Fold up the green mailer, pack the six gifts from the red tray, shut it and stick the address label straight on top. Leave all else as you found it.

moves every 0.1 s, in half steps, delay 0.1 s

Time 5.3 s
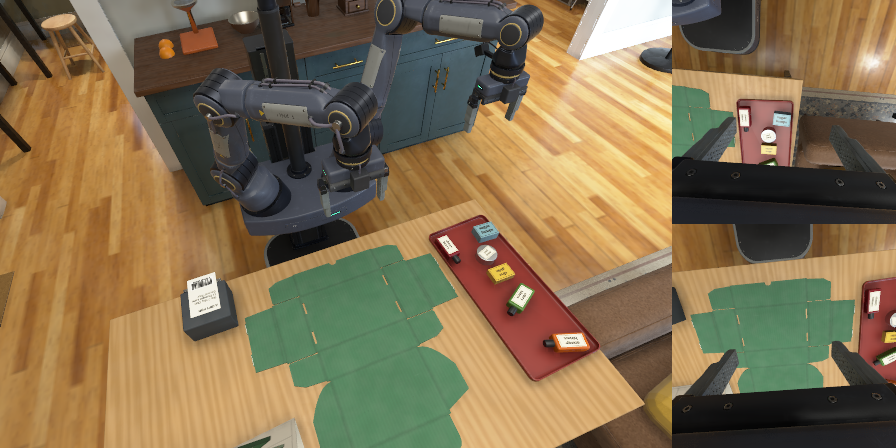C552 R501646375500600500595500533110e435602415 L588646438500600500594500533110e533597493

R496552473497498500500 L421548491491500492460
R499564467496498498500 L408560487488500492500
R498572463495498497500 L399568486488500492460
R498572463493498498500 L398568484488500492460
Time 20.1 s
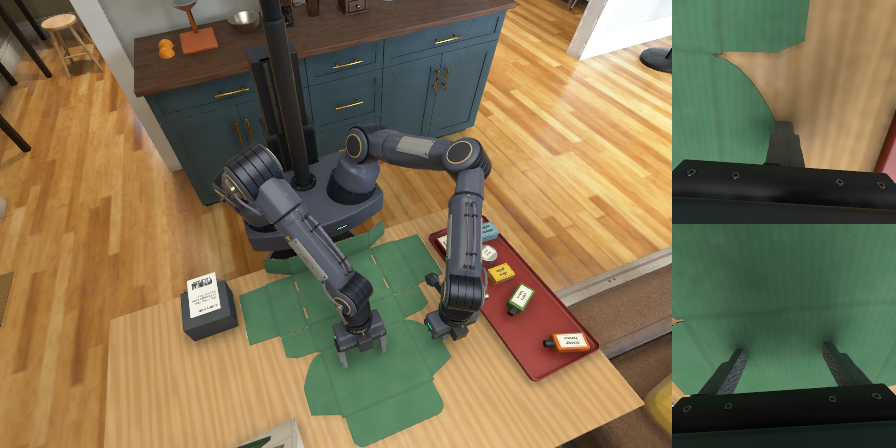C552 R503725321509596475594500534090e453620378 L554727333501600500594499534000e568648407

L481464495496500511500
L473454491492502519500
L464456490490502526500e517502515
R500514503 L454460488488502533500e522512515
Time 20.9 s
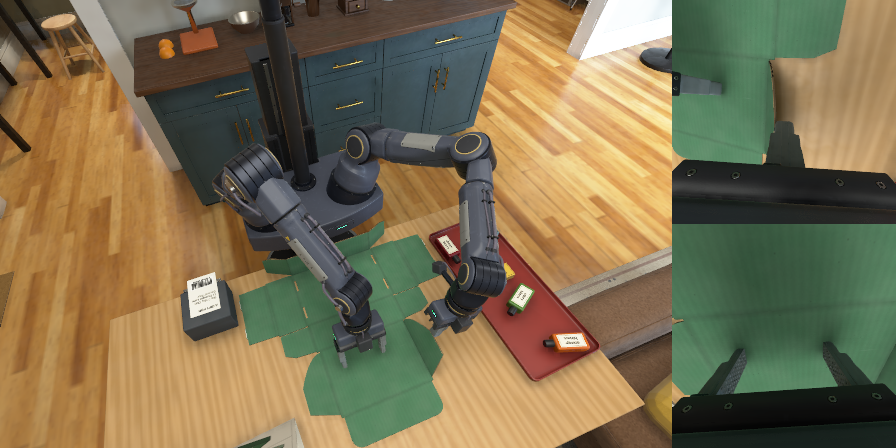C552 R503725321509596475594500534090e452620378 L546713330471595490590531532000e574649413

R491478520 L514494489495506532500
R471476556 L513502484498506530500
R449488597 L513502484500506528500
R443498617 L514502486500506528500
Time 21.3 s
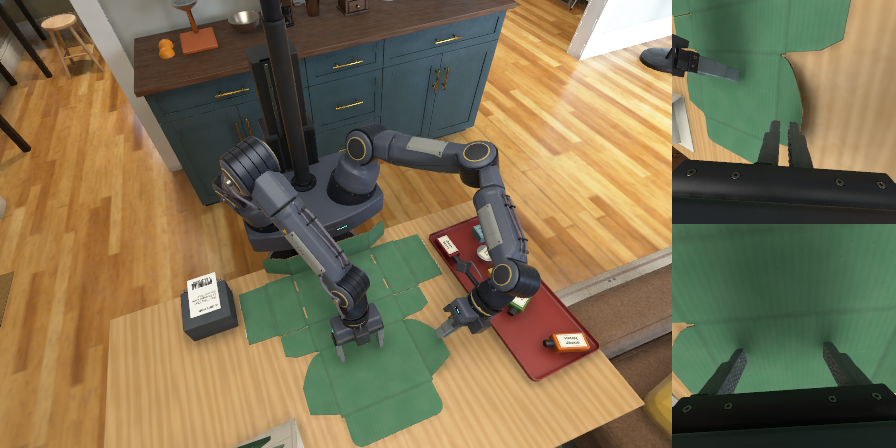C552 R500723326509597476594500534090e450616382 L549711328447583486579555527016e578658414

R441500621 L512502486500508528500
R440500620 L513506487498506527500
R441500616 L510506490497504525500
R443500615 L509510495496502524500
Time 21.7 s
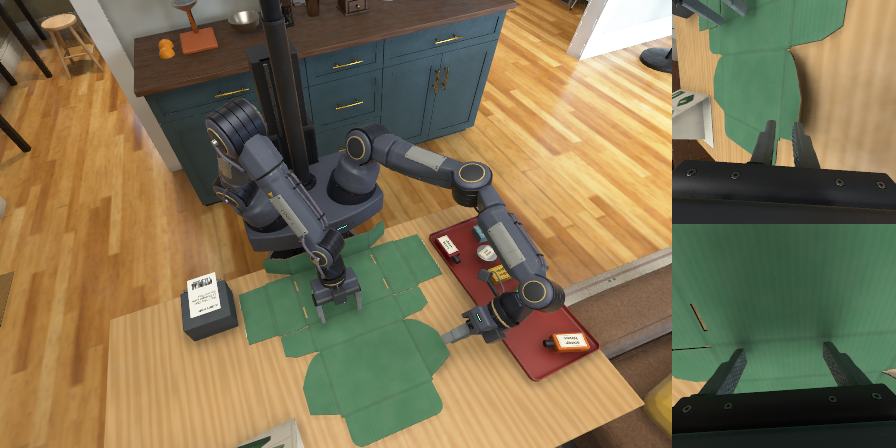C552 R488723351509596475594500534090e444604396 L553712325430570489567570524019e575669407

R449502602 L504514499493502521500
R465512571 L502516503492500522500
R484522531 L502514503493500521500
R496524508 L504512502495500517500
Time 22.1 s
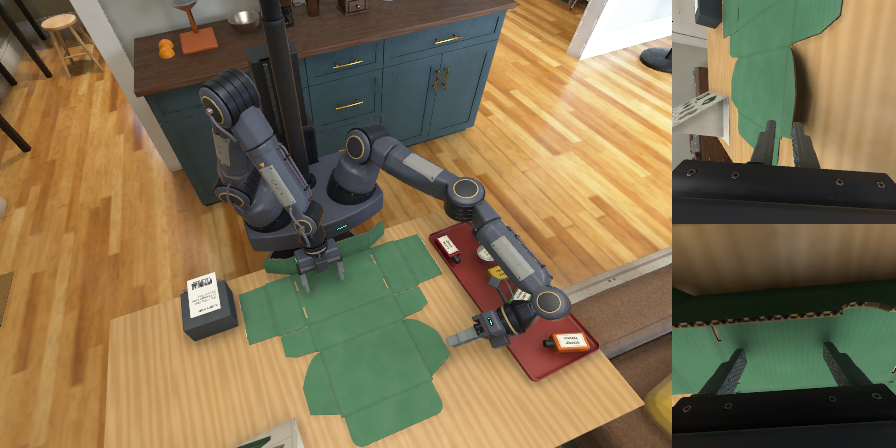C552 R478723371509596475594500534090e442598410 L554714324420558488556581520019e572677404

R498518501 L498508501494500512500
R498518501
hold
L498498501500500500500
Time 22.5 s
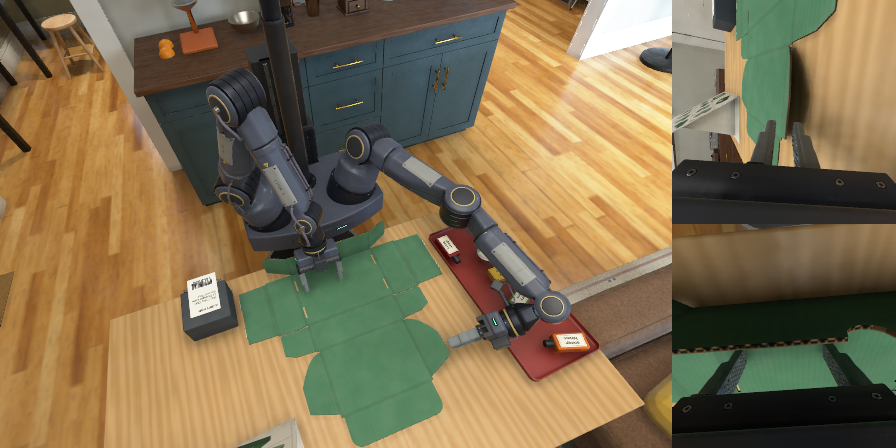C552 R477725373509596475594500534090e444599410 L555717324414548485546587516019e570682402

hold
L498500501
L492504499
L485510497500500497500
L475512494502500496500
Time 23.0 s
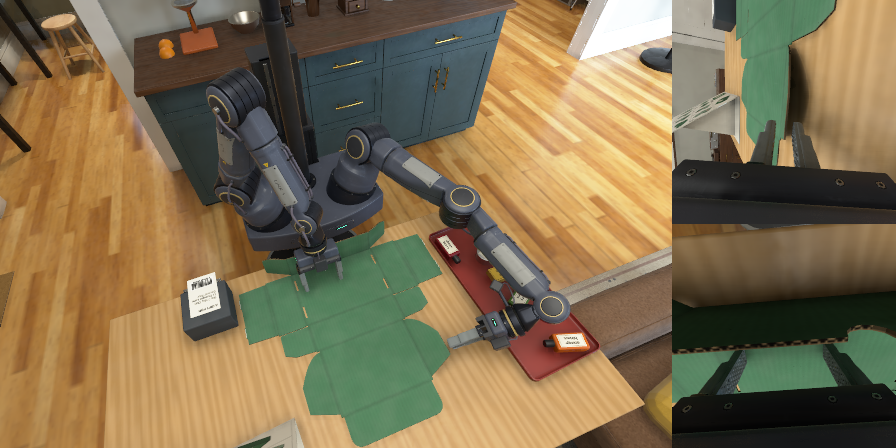C552 R477725373509596475594500534090e444599410 L555718324414548485546587516019e570682402

L470514491502500496500
L466514489
L466512489500500497481
L477506493
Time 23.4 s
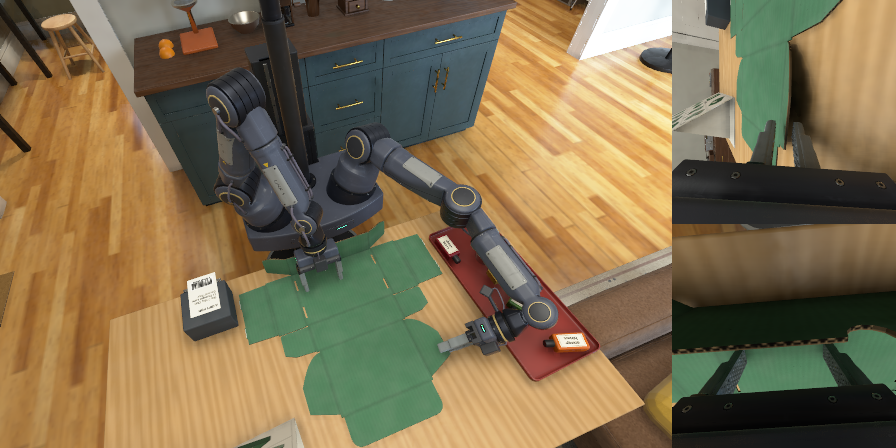C552 R477725373509596475594500534090e444599410 L550720323415550486548586517019e570683403

hold
L498498501500500500500
hold
hold
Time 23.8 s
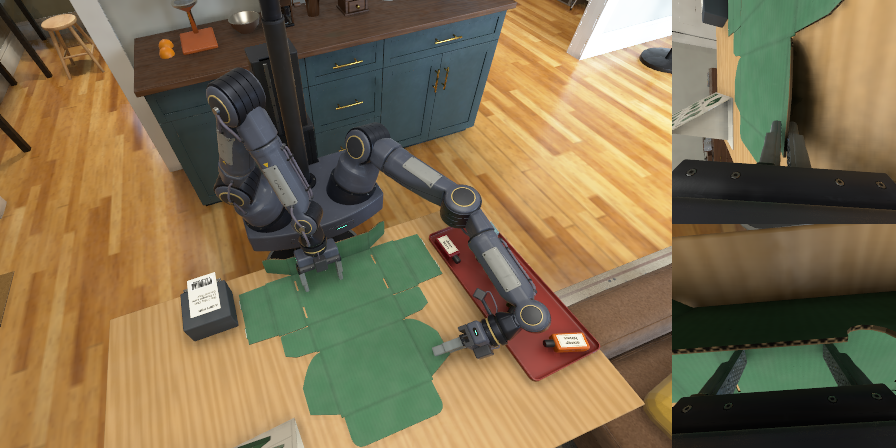C552 R477725373509596475594500534090e444599410 L546722321415551486549586517002e571683403

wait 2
L498494501497502500500
L498474507483502501500e532496533
L496448514463504502500e561492567
L493422526441508509500
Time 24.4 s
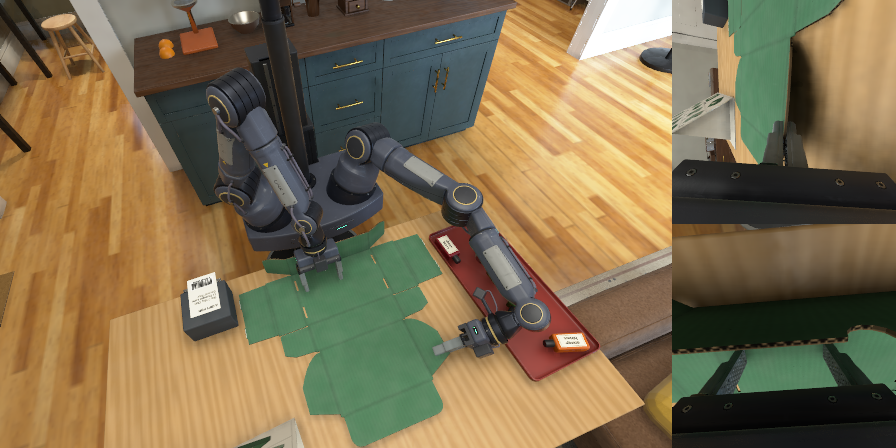C552 R477725373509596475594500534090e444599410 L546720321415550483549586513002e574682406

L488404540424516514500
L482400555418524516500
L478406566419530514500
L473414578419532508500e522540554
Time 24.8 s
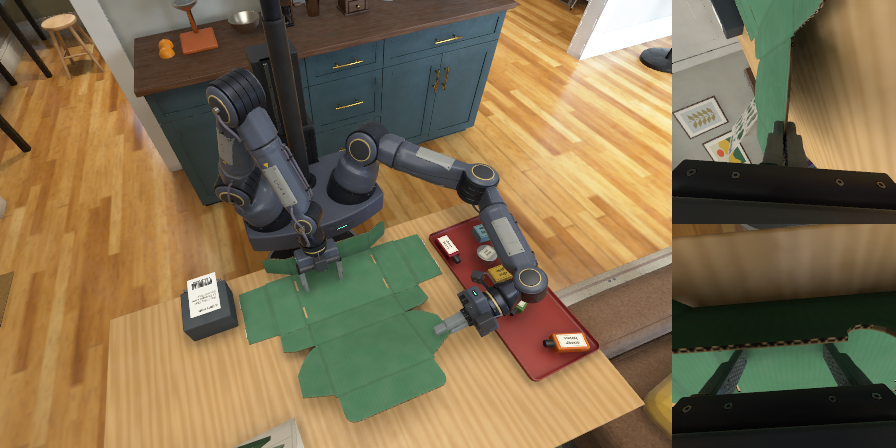C552 R477725373509597475594500534090e444599410 L545702328411531467542583464002e588684425

L468424585425530499500e518534552
L462438594431524491500e521526565
L460454601439514485500e522524579
L460468604445508482500
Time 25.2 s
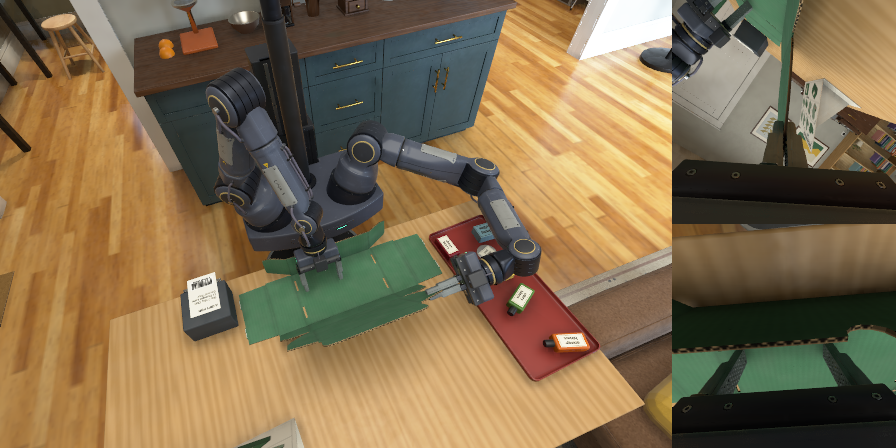C552 R478725373509596475594500535090e444599410 L540686344406515471533547418002e593690438

L458478605451506483500
L460496604459506484500
L460514604467506488500e497542587
L464536593481506492500e490550580
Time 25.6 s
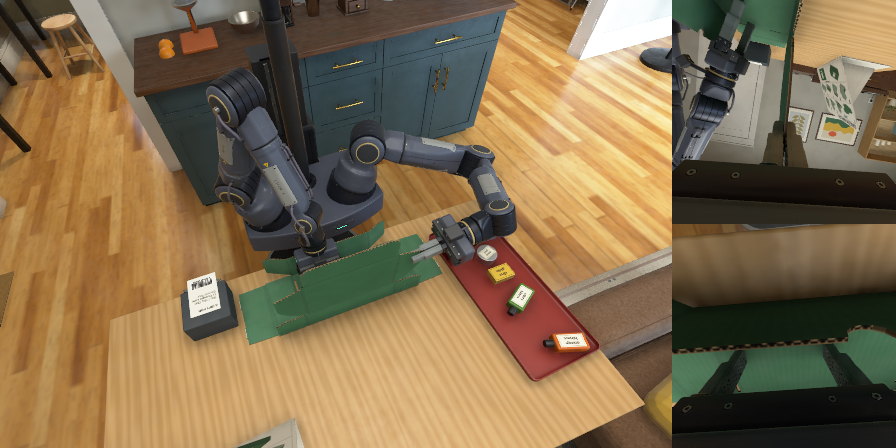C552 R478725373509596475594500535090e444599410 L532680365407516466536507407002e596695458

L470556575495504497500
L480562549502504499500
L487556526
L493552513
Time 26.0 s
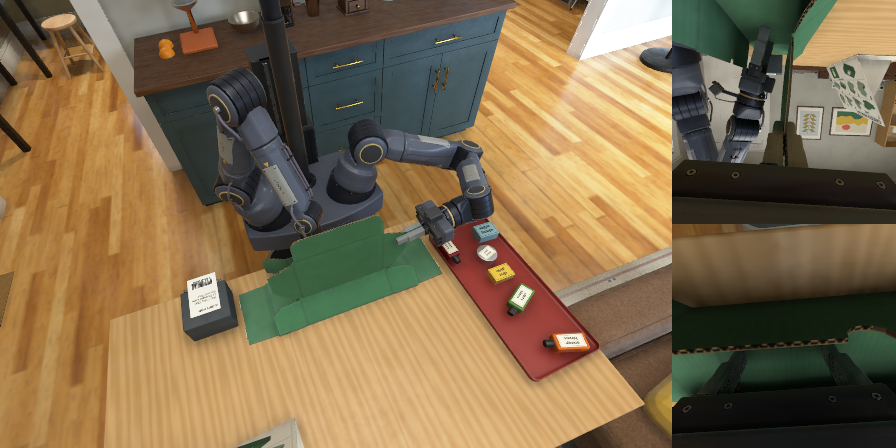C552 R478725373509596475594500535090e445599410 L526687381408515465534495406002e594704473

R497518500 L495550507
L497544502
hold
hold
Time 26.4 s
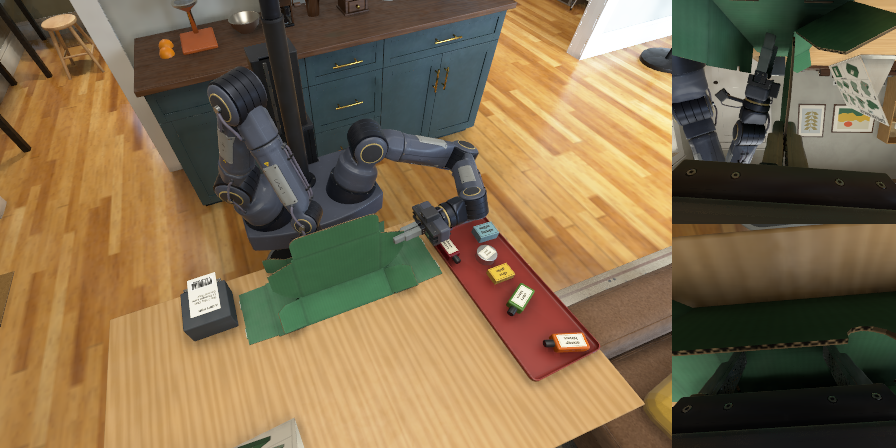C552 R478725373509596474594500535090e445599410 L525690384407513465534493406002e592707476

hold
hold
L501498492
L503478485
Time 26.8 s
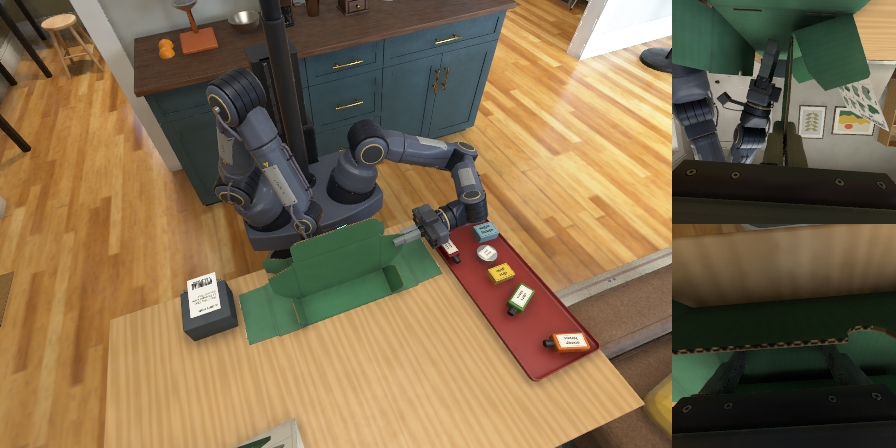C552 R478725373509596475594500535090e444599410 L525692384407514466533495406002e592708476

L509460470503508495500
L512454454503518495500
L517460441506522495500
L520468433509520498500e503462395
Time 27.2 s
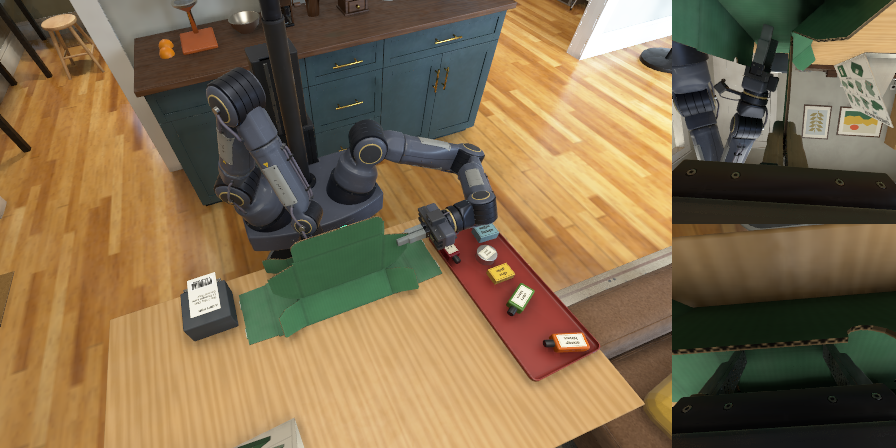C552 R478725373509596475594500535090e444599410 L527685378405514473527497404002e595702466

L523482426513508500500e496470411
L524490424516498500523e495472433
L518500442521488501500
L511504463527482502500
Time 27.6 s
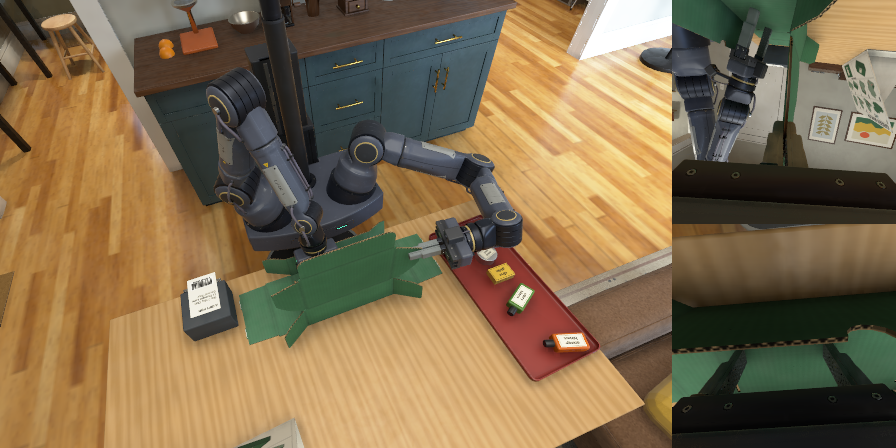C552 R478725373509596475594500535090e444599410 L533680363402513482519506402002e594696448

L506504475527480502500
L509504480526482500500
L527504496516488500500
L548502513
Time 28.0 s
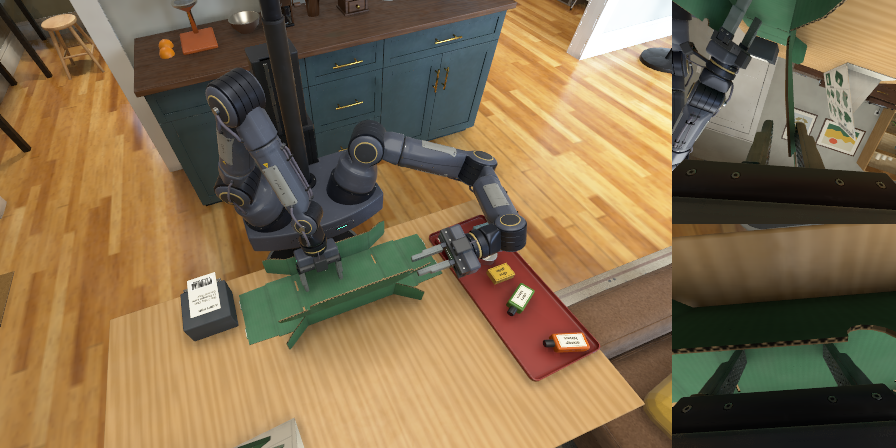C552 R478725373509596475594500535090e444599410 L535681357405514474529523407025e595692448

L559500522
R499518496 L552500527499502493500
R506518475 L525508547492506461500e510458535
R515518452 L494516566485510427540e513416548
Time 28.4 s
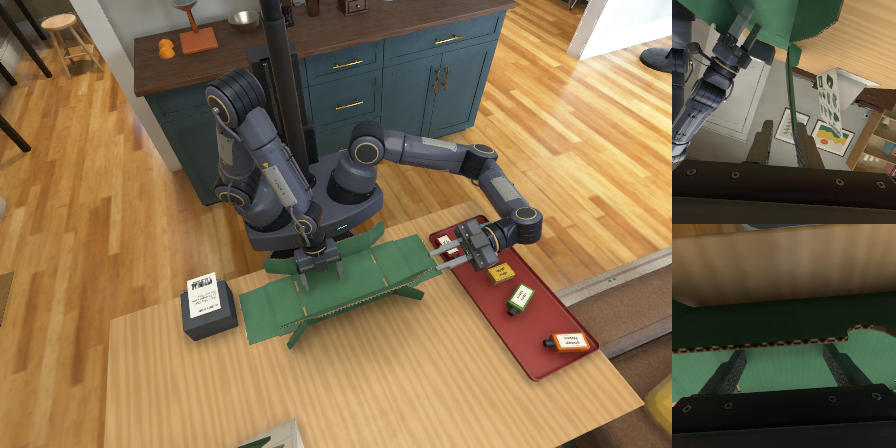C552 R478725373509597475594500535090e444599410 L547681361406516471533527409025e597690453

R497500500500500500500 L498500497501500502540
L504490463510494541540
L506500475504498525540
L497494502498500501540
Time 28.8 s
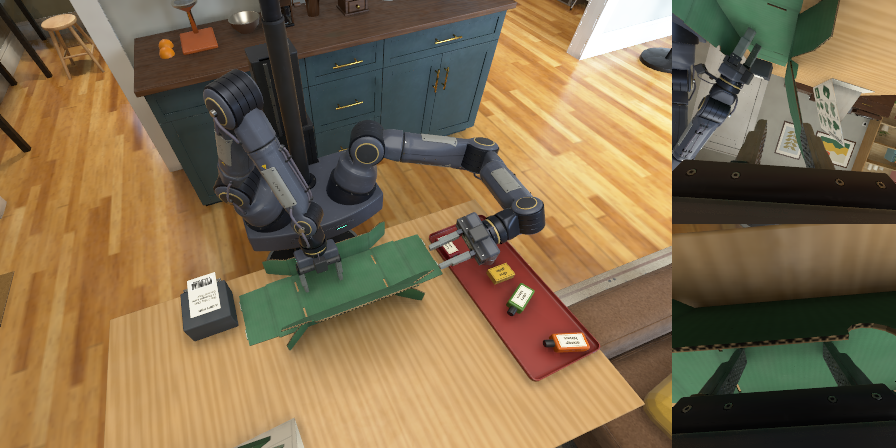C552 R477725373509597476594500534090e443599409 L547682364408526471534522409039e597687455

L497500502500500500540
R498500501 L497500500501500502535
L497500500
L498500501500500500486
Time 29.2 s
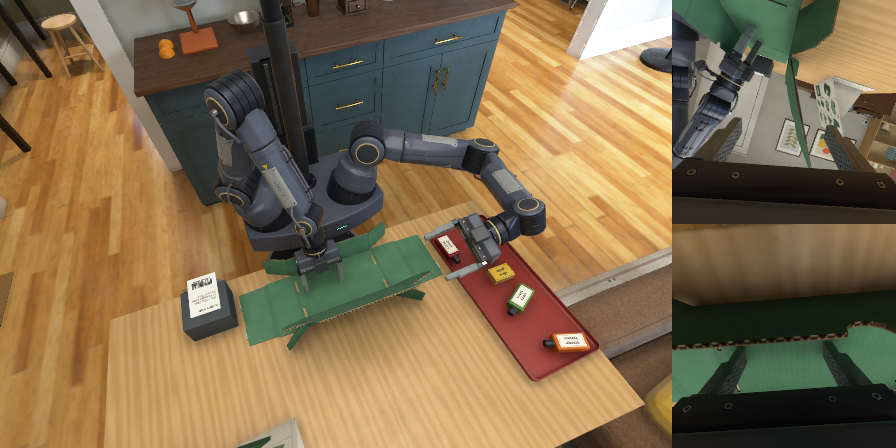C552 R478725372509597476594500534090e443599409 L548682363407524472534523409104e597687455

R498498501508500504500 L497502512497502487500
R498496501522502508500 L497506531493504465500
R498496497538502513500 L489514547492506442500
R497498500553502519500 L481522556497508426516e502402542
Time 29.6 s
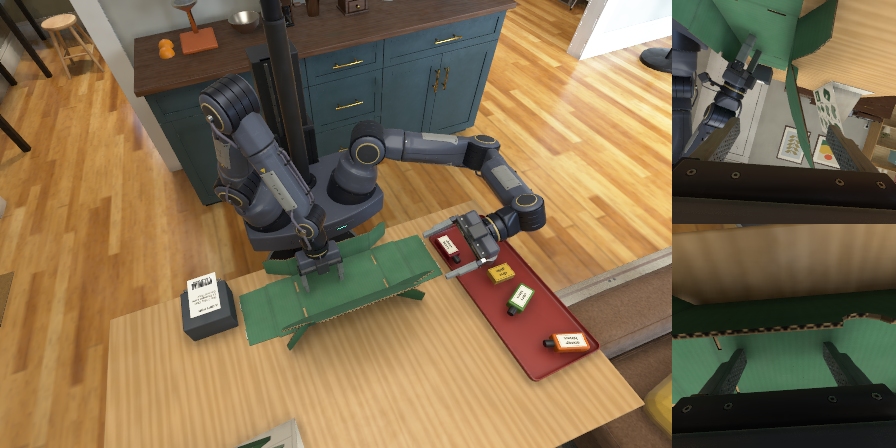C552 R478725372506598483594501534090e440600404 L547682366410533472534517408094e598683457

R498506501548500515500 L464530554506508418500e492380525
R500518503530500509500 L446536548518506417500e475358492
R501518494514500504500 L449530536520502435500
R503514482 L471514518511500466500
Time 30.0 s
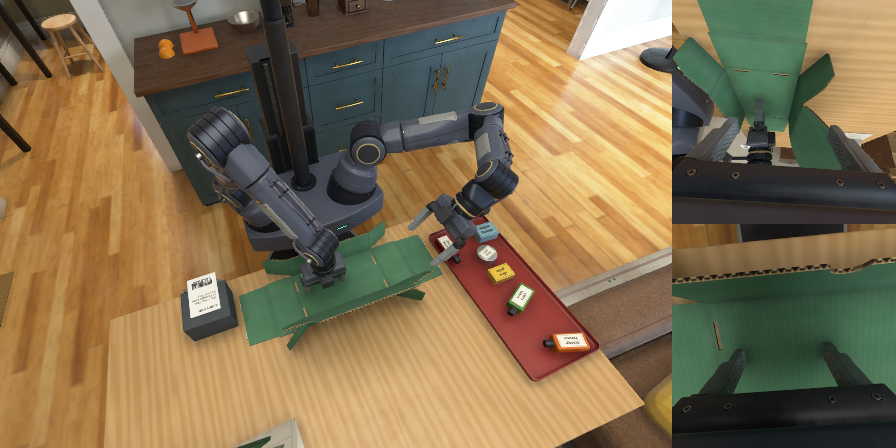C552 R478726372495599514594500534090e438607388 L540689377442579480534501406110e596657462

R511514463 L484508505504500486500
R517516448 L484508502505500491500
R518516439 L480506503506500488500
R498500501500500500500 L500498500500500500500
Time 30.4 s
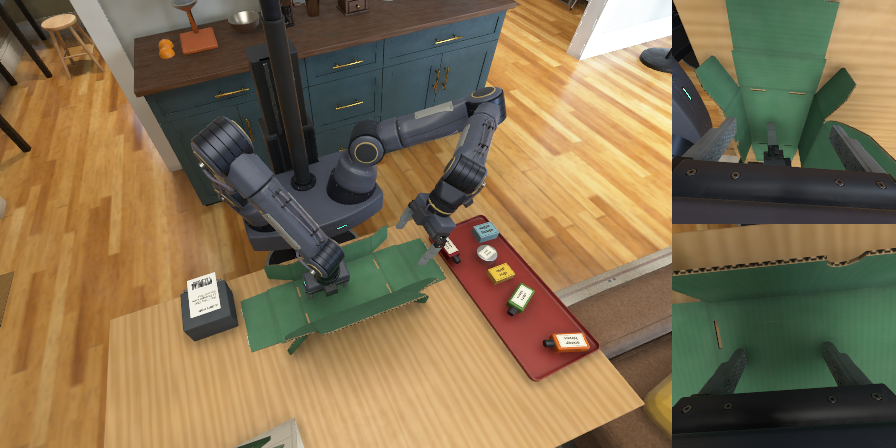C552 R480725367494598517594500534090e439610384 L535692380458589485534500406110e593647458

hold
hold
hold
hold
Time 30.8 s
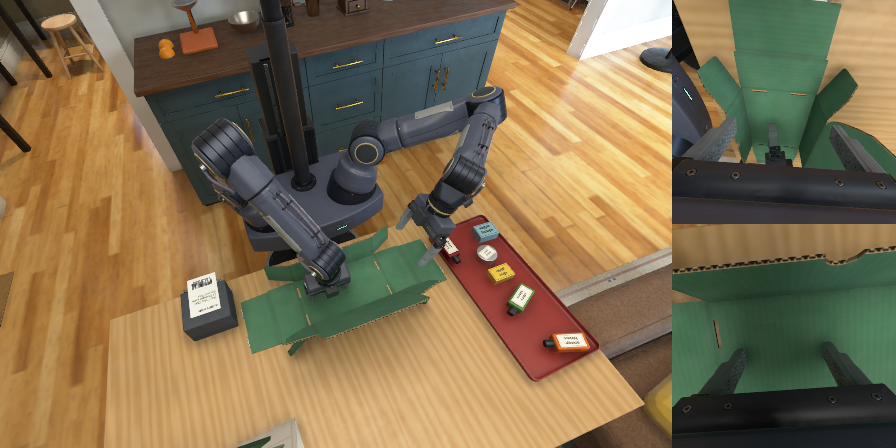C552 R480725367494598518594500534090e439610384 L535692379458589485534501406110e592647459

R507494489489500496500
R517488476475500492500
R527488460462500487500
R538492449453500483500
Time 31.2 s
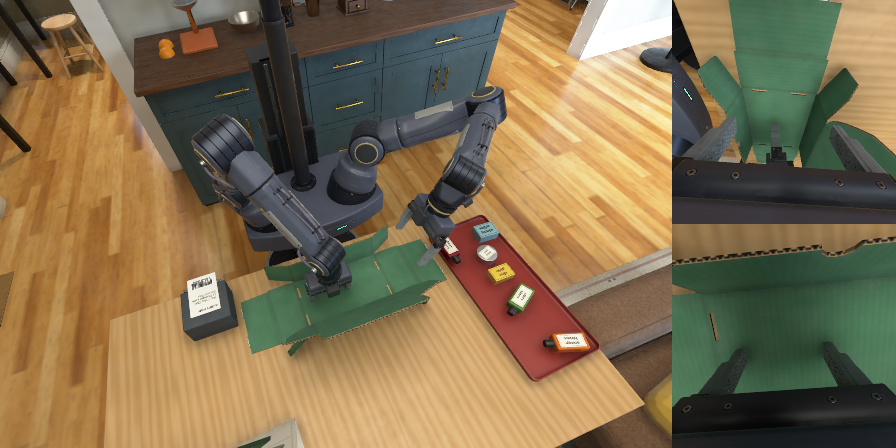C552 R482724364496600509594500534090e439608387 L535691379458589485534501406110e592647459

R543496442449500482500
R542500444453500483500
R533500451470498488500
R522498457485498494500
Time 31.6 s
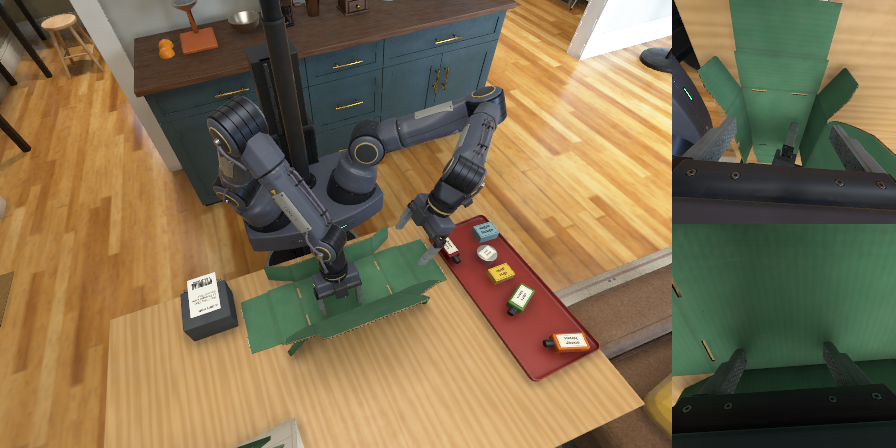C552 R491724352508597475594500534090e447605396 L535691379458589485534501406110e592647459

R512500460
R510500464
R511500466
R511498466
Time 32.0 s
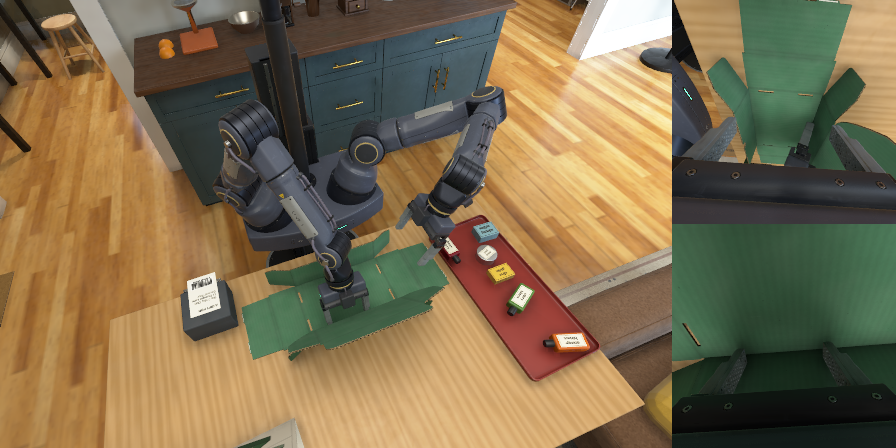C552 R495724344511595469594500534090e451608394 L535691379458589485534501406110e592647459

R509498473
R505498481
R501500489
hold
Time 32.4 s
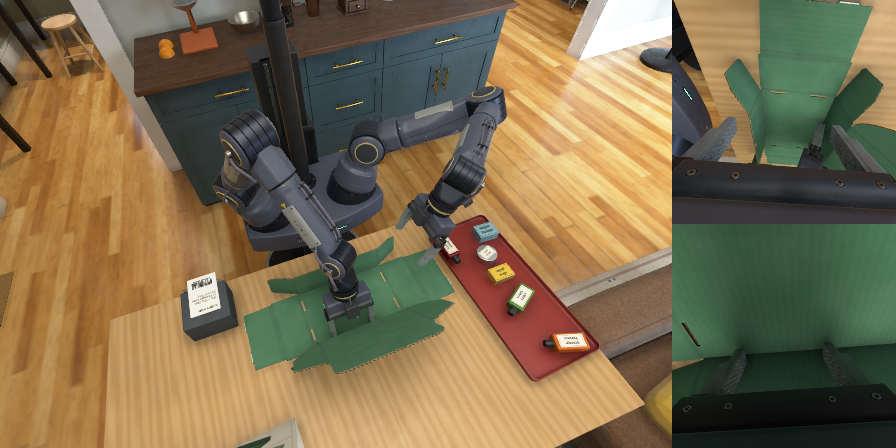C552 R497724338511595469594500535090e451610390 L535692379458589485534501406110e592647459

R498498501
hold
hold
hold
R490476510503500500500 L485504497500500497500
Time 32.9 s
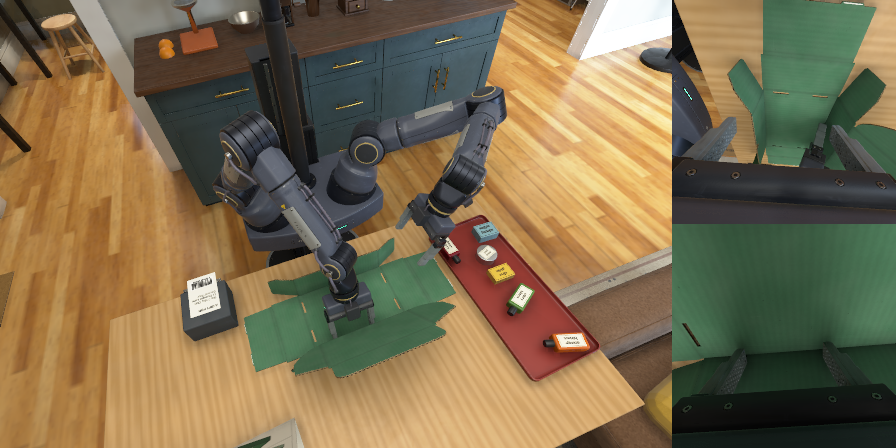C552 R497724337511594469594500534090e451610390 L535692379458589485534501406110e592647459

R479452519506500501460 L471510495502500493500
R463430524507500499460 L455514492504500489500
R449424523510500497460 L448516490504500486500
R430436512515498490500 L444518488503500485500e478478441
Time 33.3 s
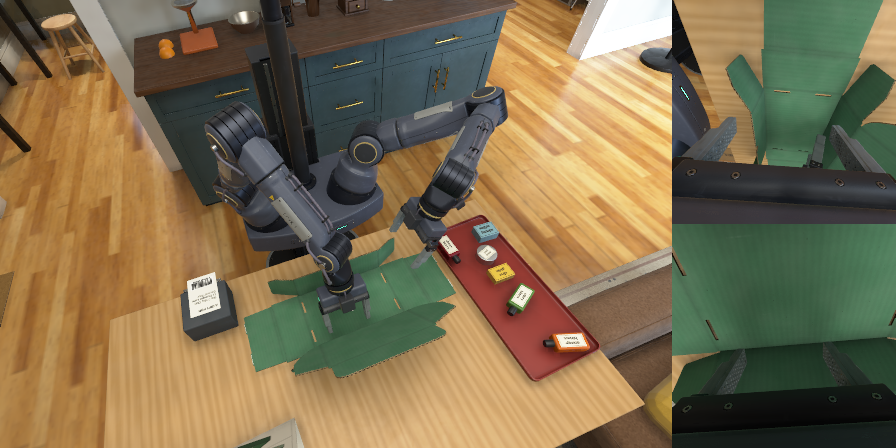C552 R493715340511595472594499534090e442605393 L530694378461591487534501406110e591644454

R414454495521496481463 L442520488503500485500
R407466482523496477500 L444520488504500486500
R403472475524496473460 L444520488506500485500
R409484463528494470460 L444518488503500485500
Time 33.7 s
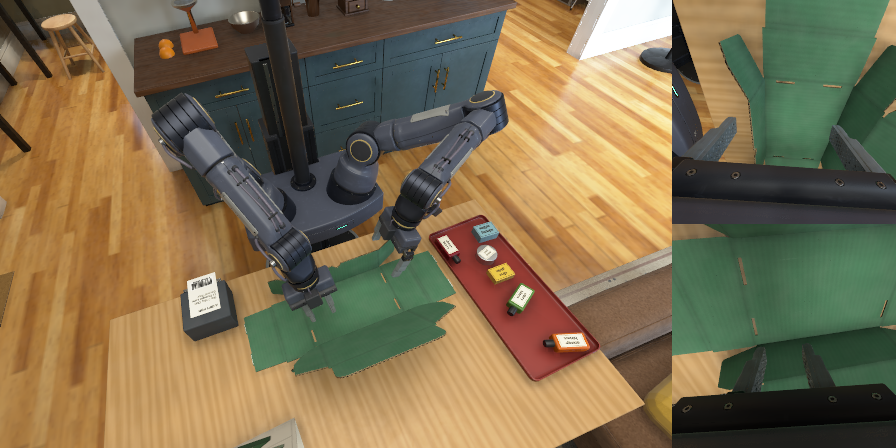C552 R477704340523596485592484535040e418601393 L518698375472595490534500406110e585639441

R418494448529494469500 L446522490503498485500
R427504438531494465500 L458538492504500489500e470506440
R434508430531494465500 L469558494502500493500e482524448
R455508421526494469500 L483584498e495538458
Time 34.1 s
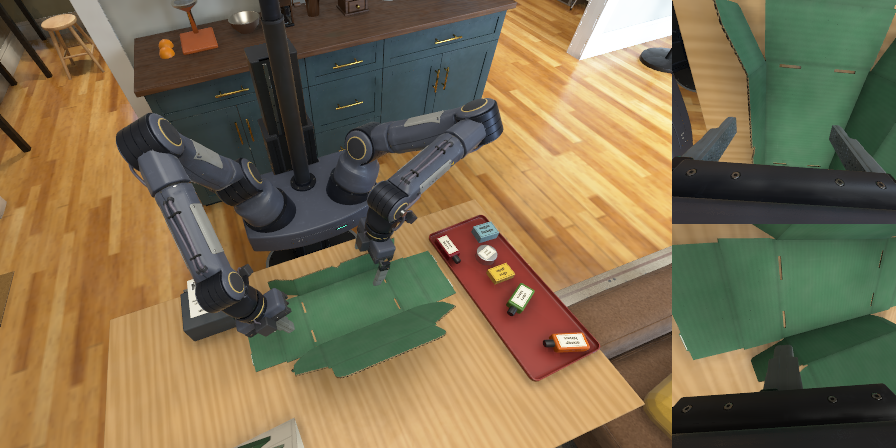C552 R459702329545589507584455532000e403608385 L507704373482598493534500406110e577637427

R482508417520494477500 L494596502e502544468
R512508409512498483500 L500582503500500500500e504542473
R534510409506500488500 L501554502
R546522435 L501530502
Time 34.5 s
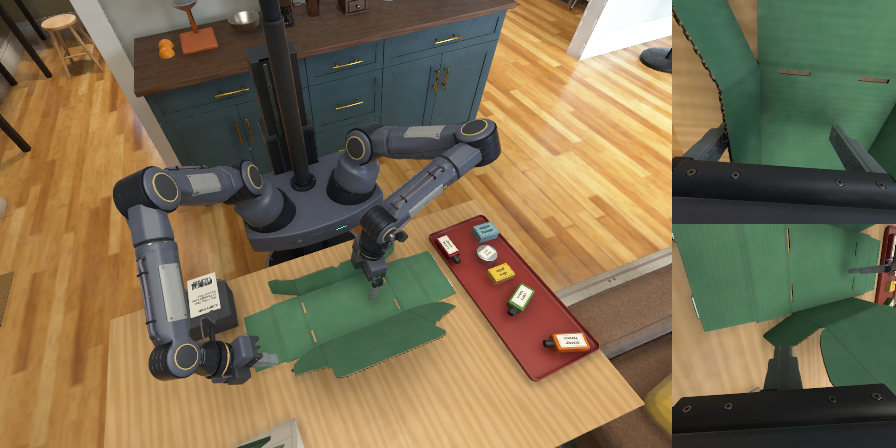C552 R453703314559578522573437527000e402624367 L505721372483598494535500406110e577645419

R546536471 L501516502
R539538492498502504500 L501514504
R528532500
R515518503498500504500
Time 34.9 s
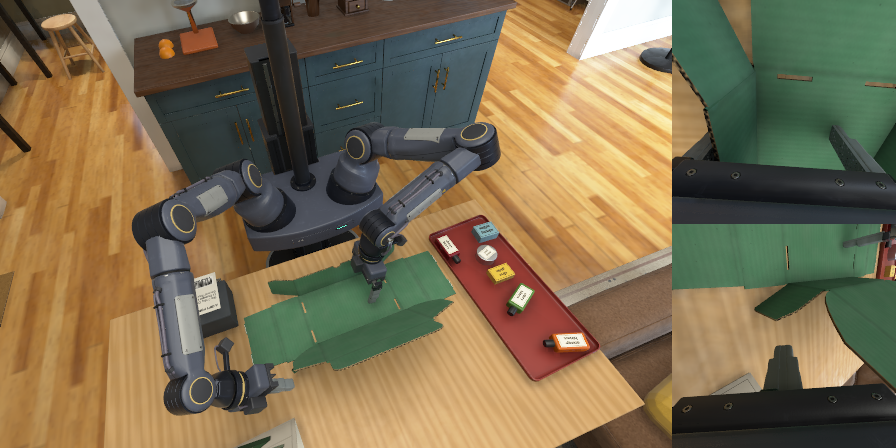C552 R463710302562575523571434526000e408635358 L505726372484598492535498406109e577646418

hold
hold
hold
R503508510 L501512502504500502495
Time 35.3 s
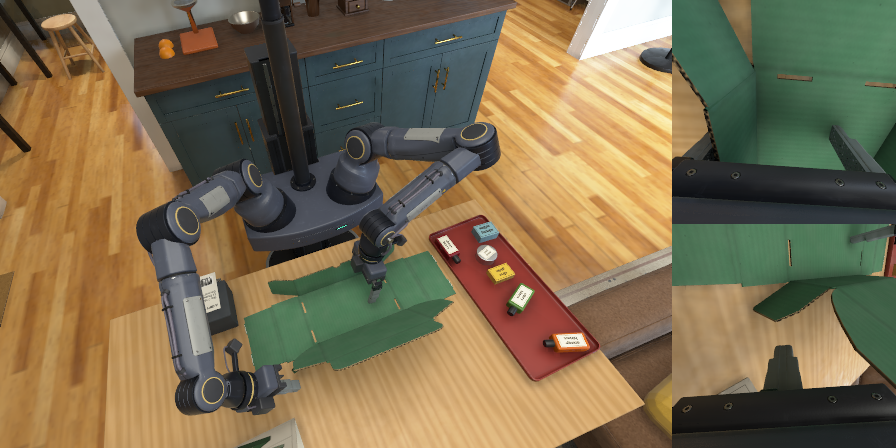C552 R465712302560577522572436526000e409635358 L505726372484598492535498406109e577646418

R507516522 L501512502504500502492
R511526532
R508530539 L503512500504500502490
R487528548 L501512502
